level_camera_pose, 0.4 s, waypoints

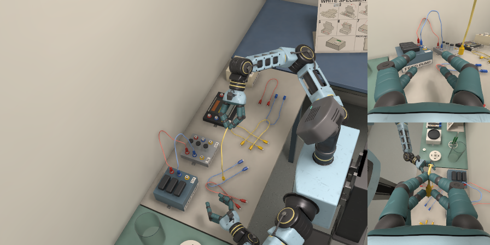R 16 1192 943, -26 71 -65, -93 0 38, 0, tips 19 -7 132, 19 8 132, -19 11 131, -19 -12 130. L -72 1505 785, -54 0 84, 84 0 54, 48, tips 18 32 131, 19 -32 131, -19 -33 131, -19 33 131. Base. Camera 1615, -10 77 63, 99 13 0
R504798486474571435407500538000t500500500i500500500m500500500r500500500 L482876446446500584584500554048t500500500i500500500m500500500r500500500 B500500500

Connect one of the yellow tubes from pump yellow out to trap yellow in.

R486798482473571435408500538000t500516492i500478488m500480491r500519491
